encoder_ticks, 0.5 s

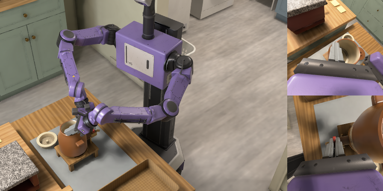R joints 107 20 68 83 106 56 -39, 563 47 143, 12 50 -86, 97 -24 0, 9. L joints 76 22 127 63 63 76 -48, 709 50 240, 42 -66 -63, -85 -53 -1, 0. Torso joints 702. Base. Camera 1444 995 1498, -60 -44 -66, -60 80 2
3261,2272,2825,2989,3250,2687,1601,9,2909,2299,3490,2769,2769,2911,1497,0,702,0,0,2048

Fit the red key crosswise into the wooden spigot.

3256,2272,2824,2986,3248,2682,1600,20,2909,2291,3484,2752,2768,2913,1490,0,701,0,0,2048
